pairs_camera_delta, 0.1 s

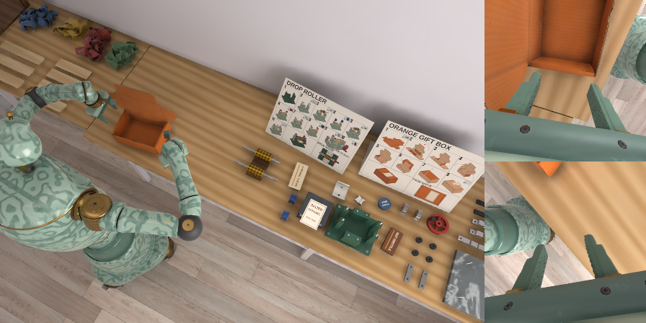R -291 -4 1477, -20 18 96, 82 -51 27, 51. L -590 -212 1564, 15 30 94, -39 89 -22, 63. Base. Camera 1527, -2 -40 -92

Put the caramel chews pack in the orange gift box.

R: position x=+0 y=+0 z=+0 rotation rx=+0.0 ry=+0.0 rz=-0.1 | L: position x=+1 y=-1 z=-7 rotation rx=-0.2 ry=+0.7 rz=+9.5 grip=+5 | base forward=+0 left=+0 turn_left=+0.0
